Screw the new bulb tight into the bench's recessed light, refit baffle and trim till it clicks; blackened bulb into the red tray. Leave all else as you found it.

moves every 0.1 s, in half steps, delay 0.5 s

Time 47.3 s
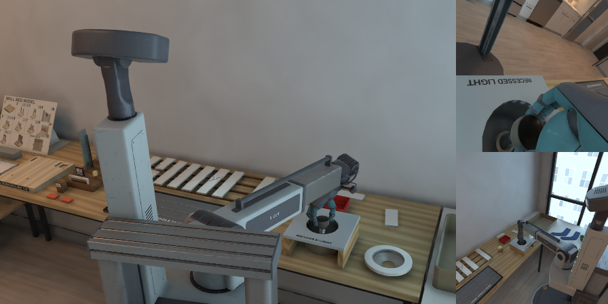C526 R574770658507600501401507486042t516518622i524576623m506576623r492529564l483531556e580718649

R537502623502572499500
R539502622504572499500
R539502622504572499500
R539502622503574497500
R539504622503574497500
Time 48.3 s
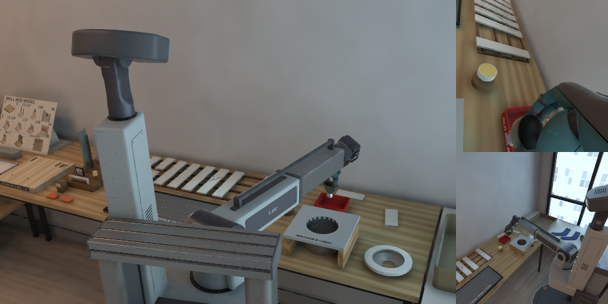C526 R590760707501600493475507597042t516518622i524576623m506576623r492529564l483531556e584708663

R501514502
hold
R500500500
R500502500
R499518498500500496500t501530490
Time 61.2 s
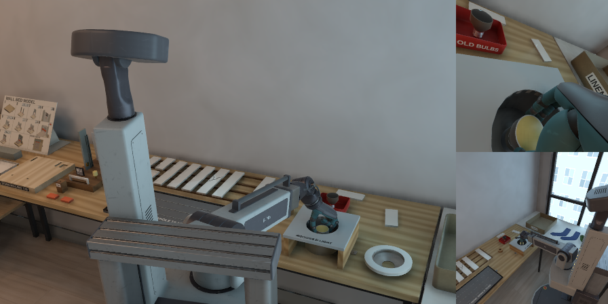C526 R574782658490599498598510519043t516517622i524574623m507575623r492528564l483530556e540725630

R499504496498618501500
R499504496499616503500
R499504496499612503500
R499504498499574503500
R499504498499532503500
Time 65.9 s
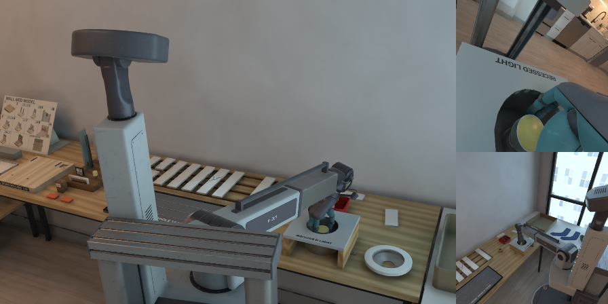C526 R574783657506600504414507450056t515512622i524583623m507583623r491531579l482532571e577728654

Ri500495500m500494500
Rt500497500i500495500m500499500
R500500500500502500500i500495500
Rt500506499i499496500m500494499r500500498l501500500
Rt501520496i498491499m499488497r500499496l501499497
Rt502529492i498486497m499484495l501499496
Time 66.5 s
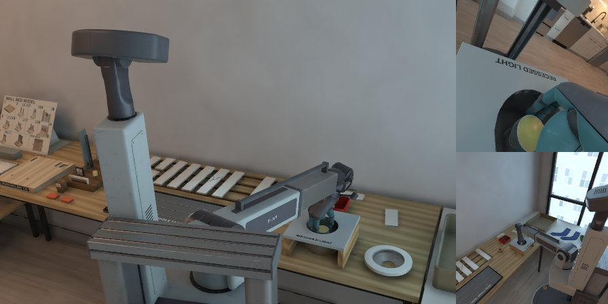C526 R574783657506600503414507450048t515515622i524578623m507578623r491531579l482532571e577728654

Rt502529492i498485497m499483495r500499496l502499496
R501500502t503530492i498483497m500482495r500499496l502500496
R501500502500502500500t503529491r500499496l502500496
R501500502500512500500r500499496l501499496
R501500502500528500500i499484497r500499496l500499496
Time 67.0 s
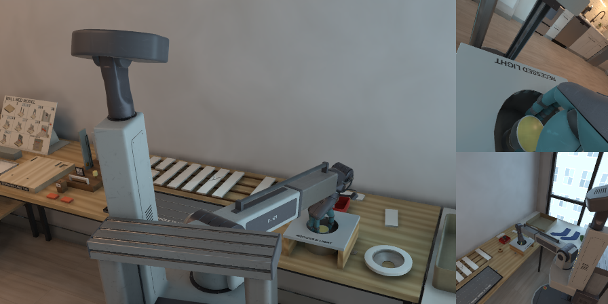C526 R574783657506600503413507451044t515516622i524574623m506576623r491531577l482532569e577728654

R501500502500558500500t502520495i499488498m500486496r500499496l500499496
R501502502500588500500t502523494i498487497m500485495r500499496
R501502502500608500500t502526493i498485497m499483495r500499496l500501498
R501500502502614499500t503529491i498483497m499481494r500500496
R501500504502614499500l500501499
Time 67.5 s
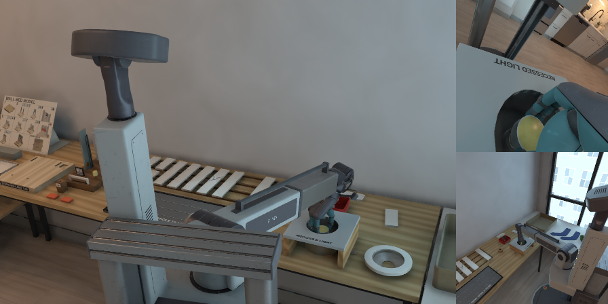C526 R574783657506600503412507454042t515517622i524574623m506576623r492530572l484531562e578728653

R501502504500612500500r500500497
R503502503499614498500r500500497
R503500501501614497500
R503502501501614497500
R504502500499614498500
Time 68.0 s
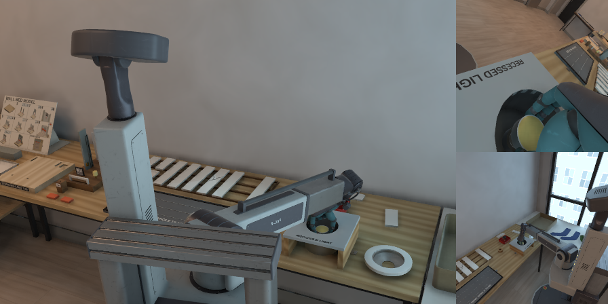C526 R573783657507600498405507530042t515518622i524574623m506576623r492528566l483531557e580728637

R504502499499614498500
R504502499499614498500
R504502499499610496500
R502502499499608496500
R501502497499610498500
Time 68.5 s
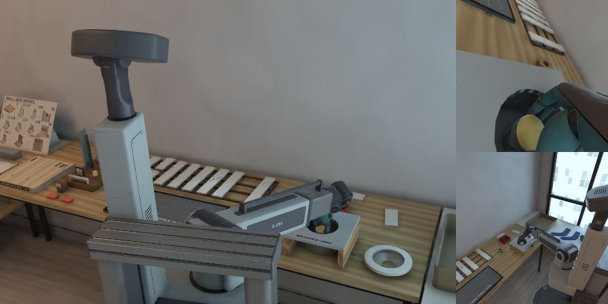C526 R573783658501600493476507597042t515518622i525574623m506576623r492528564l483531556e565727619

R501502497497612499500
R503502497497612499500
R503502497497614499500
R501502497497614499500
R501502497496614500500
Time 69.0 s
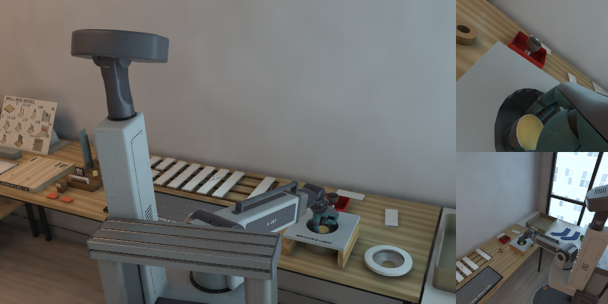C526 R574783658495600495570507571042t516518622i525575623m506576623r492528564l483531556e545727620

R501502497496614501500t500529491
R499502498498612501500
R499502498498612501500
R499502498499612503500
R499502498499614503500
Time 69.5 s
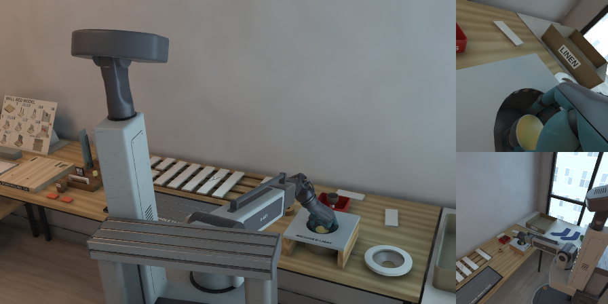C526 R574784658493600503597507478042t517518622i525574623m507576623r492528564l483531556e538727639

R497502499498612501500
R498500501500584500500
R500500500501540502500
hold
Rt501525493i498486497m500485495
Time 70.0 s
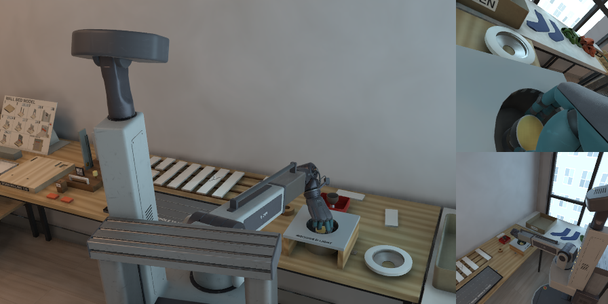C526 R575784658499600507530507405042t516517622i525574623m507575623r492528564l483531556e551728659

Rt501524494i498487498m500485496
Rt500512498i499494499m500493498r500500499
Rt500501500i500500501m499500500r500500499
Rt500500499i500501500m500501500r499500500
Rt500500499r499500500
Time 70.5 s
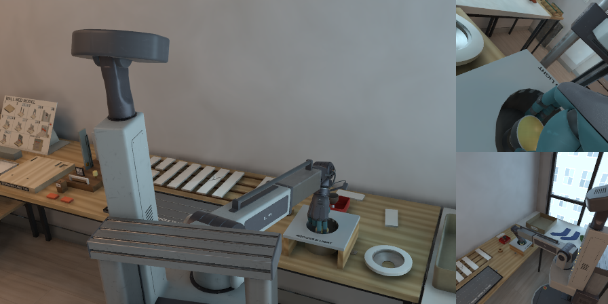C526 R575784657502600506472507404042t515517622i524573623m506575623r492528564l483531556e564728662

Rt500499500i500500499m500501500r500500499
R500500500500498500500i500501500m500501500r500500499
R501500502500470500500t500495500i500506500m500505500r500500501l500500502
R501502502502424499500t500495500i499509500m500509499r500500503l500500506
R501502502502394499500t500497500i499506500m500509499r500502507l500500509
R502500499500384500500t500501500m500508499r500502506l500500505
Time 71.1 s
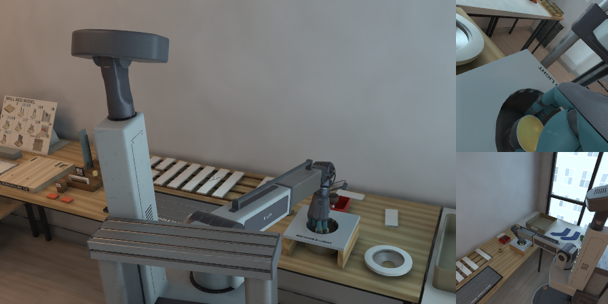C526 R574784657502600506472507404046t515515621i525576623m506577623r492528565l483531556e564728662

R504500499500382500500m501507499r500501504l500500506
R502502499502382499500r499501503l500500505
R504502499504382499500r499501503
R504502499503382501500m501504500r500501503
R504502499503382501500r500501503l500501502
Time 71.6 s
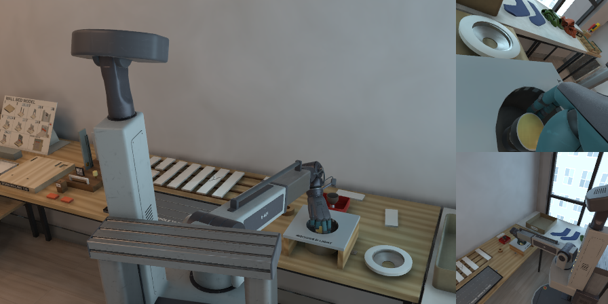C526 R574784658498600506528507404058t515510622i524584623m506583623r492529571l482531563e554728661

R503502501503382501500
R504502500503384503500l500501502
R503502501503388503500l500501502
R503502501503388503500
R503502501503390501500m501502501
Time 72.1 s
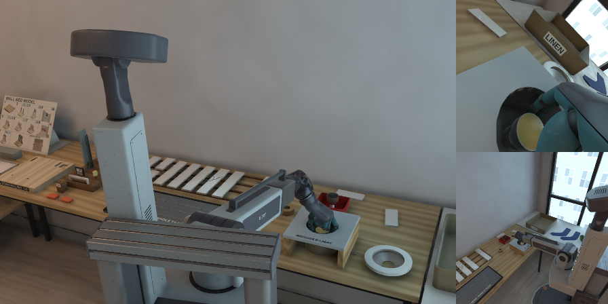C526 R574784658493600500597507477057t515512622i524584623m506584622r492531577l482531568e538728642

R503502503501392502500
R503500503501388504500m501501501
R503502503501384504500m501500500
R501500502501384504500
R501500502499382503500m500500499
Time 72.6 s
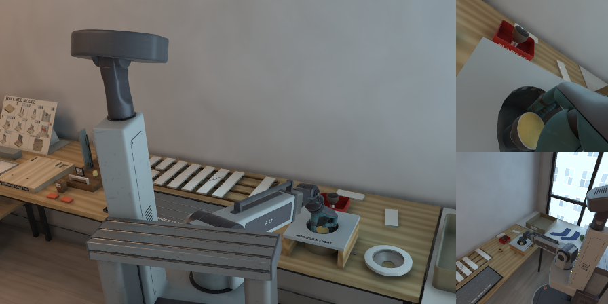C526 R573784658496600494570507571058t515512622i524584623m507587622r491532579l482532570e543727621

R501500502499382503500
R501502502499384503500m499500499
R501502502499384503500
R503502501499382503500
R500502500496382501500
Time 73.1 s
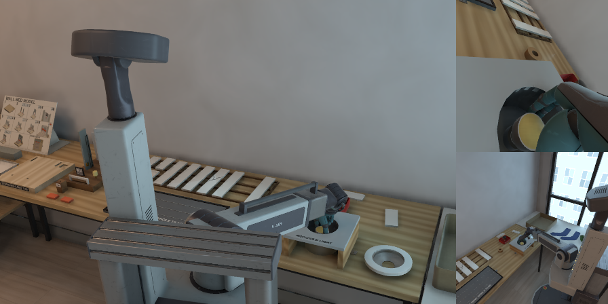C526 R573784657503600493475507597058t515512622i524584623m507585623r491532579l482532571e563727618

R500500500496382501500
R501502502497382499500
R501500502497400499500
R498500501497444499500
R498500501497482499500m501502501
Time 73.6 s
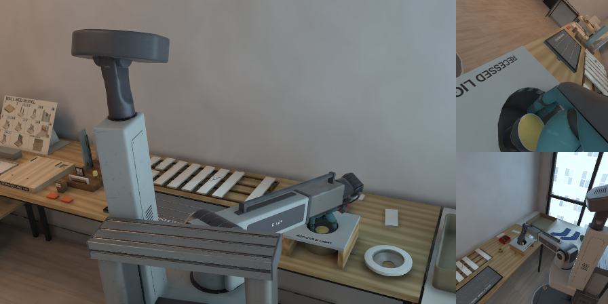C526 R574784657507600500403507525057t515512622i524584623m506583622r491532579l482532571e580728635

hold
R499502498
Rt500501501i500499500m500497500
Rt500504501i500497500m500494500
Rt500504500
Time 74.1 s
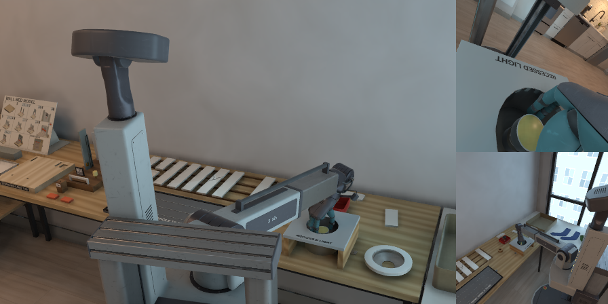C526 R574784658506600504413507451056t515512622i524584623m506583622r491532579l482532571e578728654

Ri500497500m500494500
Rt500502500i500497500m500494500
Rt500497500i500497500m500499500
R501500502500502500500i500497500
Ri500496500m500500499
Ri500495500m500499499
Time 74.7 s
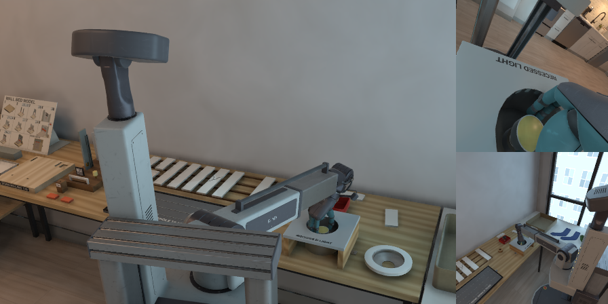C526 R574784657506600503414507450050t515515622i524581623m506579623r491532579l482532571e578728654

Ri500494500
Rt500509499i499494499m500494499r500499498l501500499
Rt501521496i499489498m500489497r500499496l501500497
R501500502500508500500t502530492i498484497m500484495r500499496l502499496
R501500502500522500500i498483497m499484495r500499496l502499496
R501500502502544499500t503528492i498482497m499483495r500499496l502499496
R501500502502576499500r500499496l501499496
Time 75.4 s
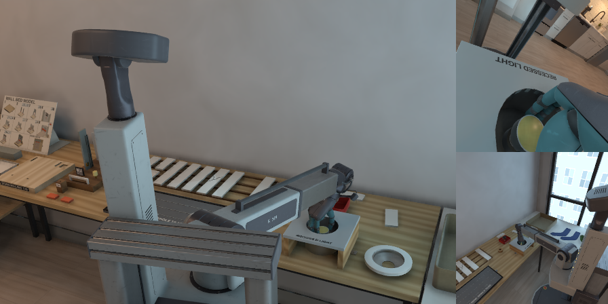C526 R574784657506600503413507451048t515513622i524575623m506577623r491532579l482532571e578728654

R501502502500602500500r500499496l501499496
R501502502500612500500m500482495r500499496l501500496
R501500504500614500500r500499496
R501502504499614498500r500499496l500500498
R503502501501614497500r500499496l500500498
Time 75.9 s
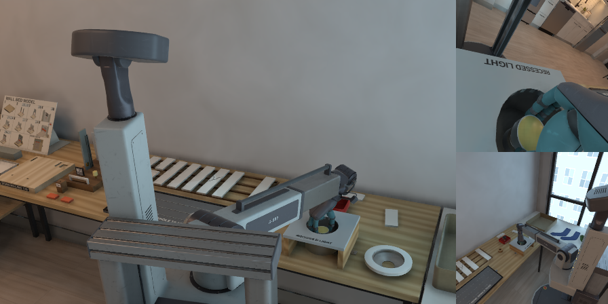C526 R574784657507600502404507472042t515518622i524574623m506576623r492530573l483531564e579728651

R503502501501614497500
R503502501499614498500r500500496l500501499
R504502500499614498500
R504502499501612497500
R504502499499610498500
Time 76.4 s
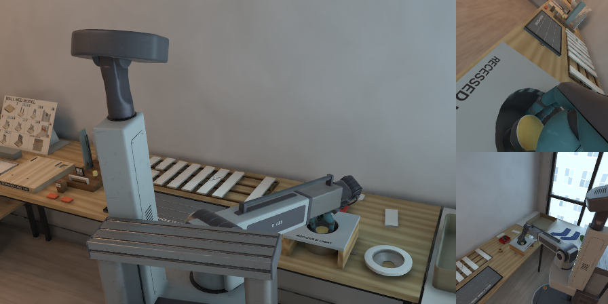C526 R573784658505600494426507566042t515518622i525574623m507576623r492528568l484530559e578728631

R504502499499610498500
R502502499497604497500
R501502497497604497500
R501502497497608499500
R503502497497612499500
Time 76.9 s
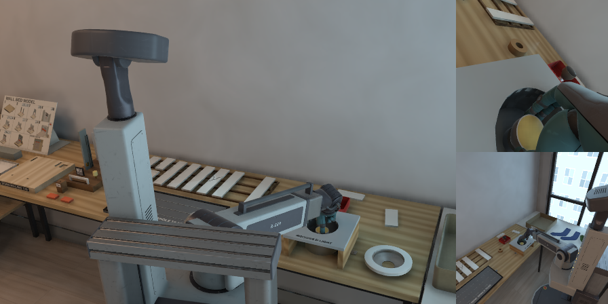C526 R573784658498600493519507598042t516518622i525574623m507576623r492528565l483531557e559727617

R503502497497614499500
R501502497497614499500
R501502497498612501500
R501502497498614501500
R501502497498614501500
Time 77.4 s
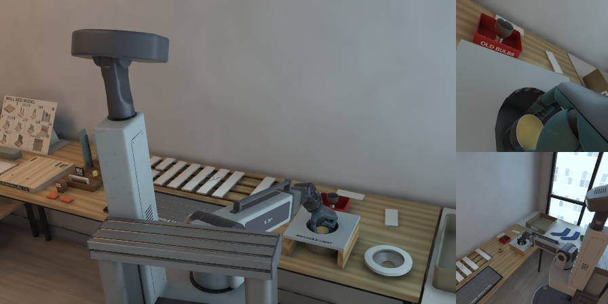C526 R574784658493600498591507540042t516518622i525574623m507576623r492528565l483531557e541727623

R499502498499612503500
R499502498499614503500
R499502496499614503500
R497502497501614502500t506529491r500501498
R496502500501606502500t513529492i496485497m497482494
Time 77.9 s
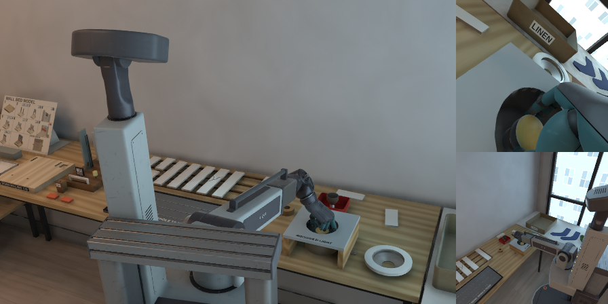C526 R575784658495600505581507442042t517517622i525574623m507575623r492528565l483531557e540728645

R498500501501568502500t519529492
R501500502501530502500t524528492i495483496m497483494
Rt528528492m498482493
Rt528528491i496482496m499484494
Rt518522495i497486497m499488496
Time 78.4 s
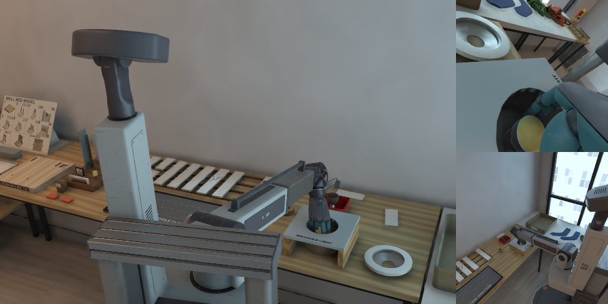C526 R574785657502600507493507400040t502519620i526572623m508575623r492529564l483531556e557729661

Rt507507500i499495500m499496499r500500499
Rt499500500i500500501m500501500r500499500l501500500
R506500500502502499500t500499500i500501500r499500500l500500499
R504500500t501499500i500500499m500501500r500501500l499500500
Rt502499500i500500499l500500501
Rt502497500i500503499m500503499l500500501
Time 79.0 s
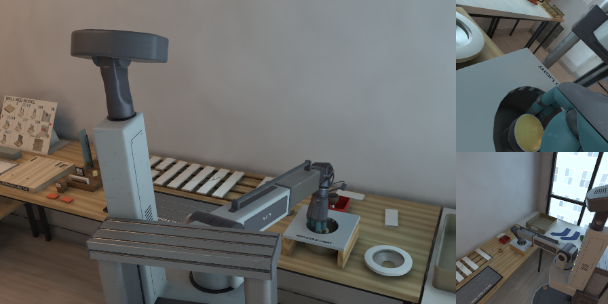C526 R574785657502600506474506404039t502520620i525573623m507574623r492529564l483531556e563729662

Rt506494500i499507499m500506499r500500503l501500504
R502498499502496499500t510492502i499509500m500511499r499500503l500501505
R502488499502492499500t510494502i499507500m500513499r499499507l500500506
R501472497500484500500t507498501i499503500m501513499r499500506l500501509
R501448497500466500500t504500500m501511499r500500506
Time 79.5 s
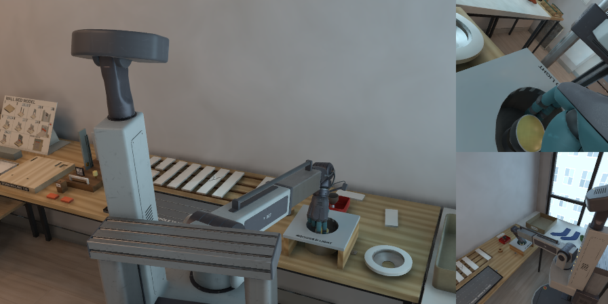C526 R574785657502600506473506404043t500518620i526576623m506576624r492529564l482531556e564729662

R500432500502446499500t503501500r500501503l500501504
R503430501502422499500m500497500r500501503l500501502
R512442498500404500500m499494501l500501502
R545460479495398498500r500501502l500500503
R583480459494402496500l500500502
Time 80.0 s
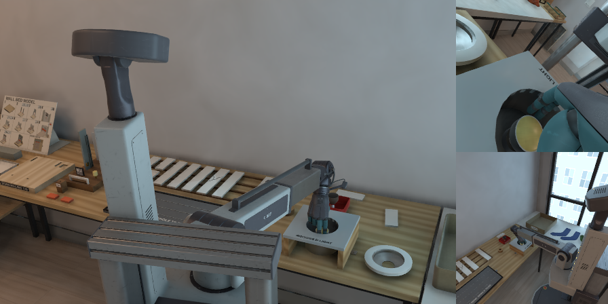C526 R575782658502600506478506403062t512509622i524585623m506588622r492529572l482531564e563727662

R604494446493406494500m500499500
R611500444495408491500l500500501
R613502441496410489500
R613502441498410488500
R613502441500410489500
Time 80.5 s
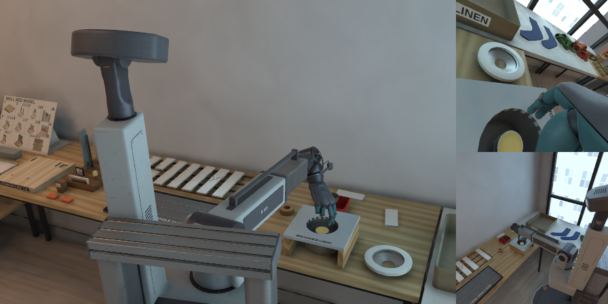C526 R578766656497600505547506412061t515510622i524585623m506586623r492531577l482532569e551713655

R610502440502412489500
R606504441504416488500
R598508447505424490500
R573518460504446492500
R545526477504468492500
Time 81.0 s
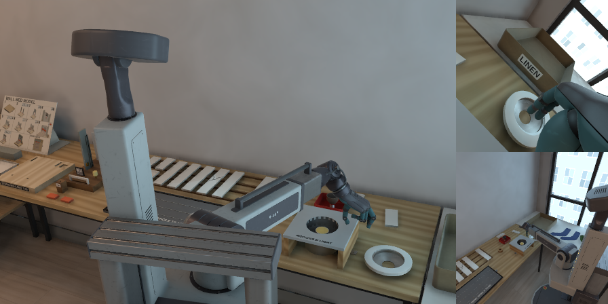C526 R606766641501600499597499476060t515510622i524585623m506586623r492531578l482532570e561714626

R520520490
hold
R501502502500500500500
hold
R501500502
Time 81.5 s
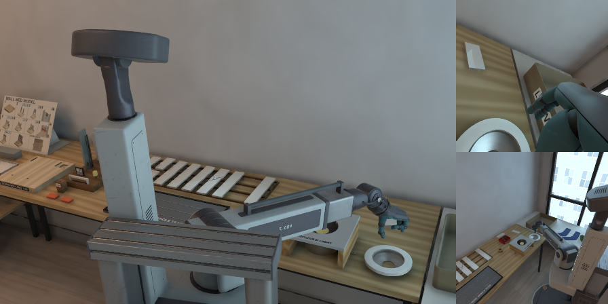C526 R631768627508600503589492544060t515510622i524585623m506586623r492531578l482532570e583718598

hold
hold
R500500504
hold
hold
R499500503
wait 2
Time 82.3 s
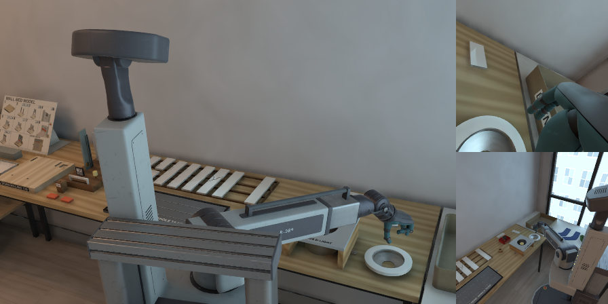C526 R634770625509599505586489549060t515510622i524585623m506586623r492531578l482532570e586720595

R510518509t500502500i500495500m500497500
R520536518499500503500t500506500i500493500m500493500
R534558528t500509500i500493500m500490500
R540576532499500503500t500508500i500494500m500495500
R531580527499500503500t500499500i500499500
R517572517t500502499i500496500m500497499r500500499l501500499
R505552507t500496500i500499500m500499500l500501500
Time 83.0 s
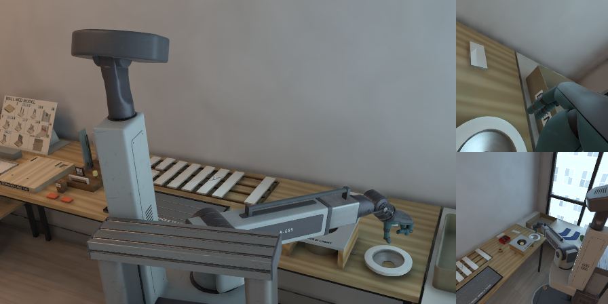C526 R635771626509599505586489549059t515511622i524584623m506585623r492531578l482532570e586721596

R501532502t500500501i500499500m500498500
R498514501t500499500m500501500l500500501
R501504502t501512498i499494500m500495499r500500498l501499499
Rt500501500i500499500m500499500r499500500l501500501
Rt500501500
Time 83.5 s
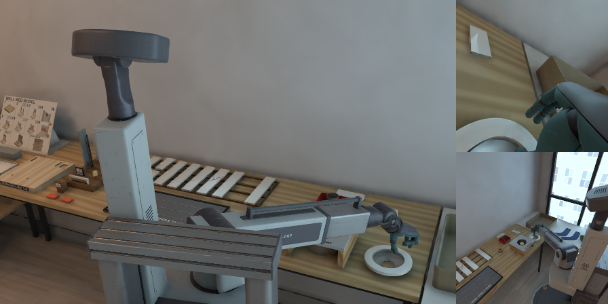C526 R642789632507600504587492549044t515518622i524576623m506576623r492531578l482532570e596736602

Rt500499501i500499500m500500501r500500501
Rt500504500i500496500m500496500
hold
Rt500505500i500496500m500495500
Ri500496500m500496500
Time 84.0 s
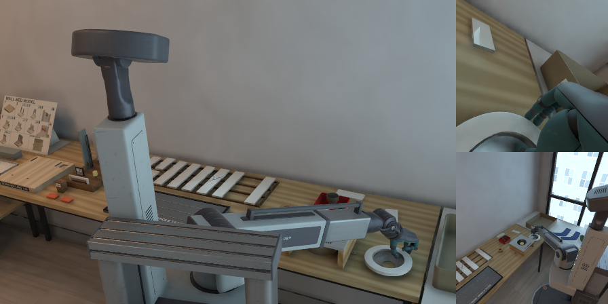C526 R643794632507600504587492549034t515523621i523572623m506573622r491531577l482532569e596740602

Rt500504500i500496500m500496500
Rt500504500i500497500m500496500
Rt500505500i500501500m501500500
Rt500506500i500501500m500501500
Rt500507500
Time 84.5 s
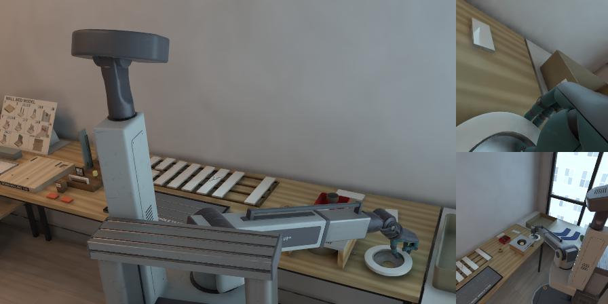C526 R643794632507600504587492549030t515524622i524569623m506569623r491531578l482532571e596740602

Rt500507500
Rt500508499
Rt500509499
hold
Rt500509498
Rt500509498
